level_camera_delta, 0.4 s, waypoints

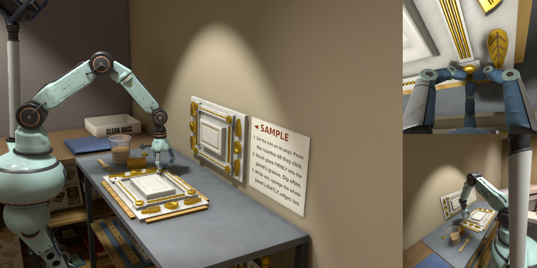R -177 710 1890, 5 100 -4, 27 2 96, 13, tips 0 -14 133, 12 7 133, -13 8 133. Base. Camera 755, 0 27 96, 100 -1 0

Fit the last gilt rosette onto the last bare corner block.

R488475529500502500529t500484499i513508499m488507500 B500500500
